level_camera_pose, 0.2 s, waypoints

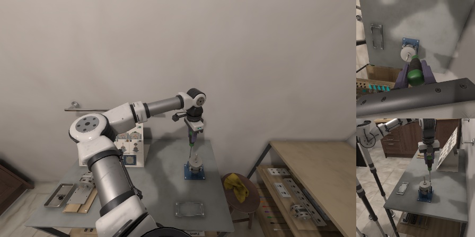R 71 437 440, 0 100 0, -35 0 94, 29. Base. Camera 707, 0 58 81, 100 0 0
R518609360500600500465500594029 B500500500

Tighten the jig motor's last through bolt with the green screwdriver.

R517609360500600500422500562000
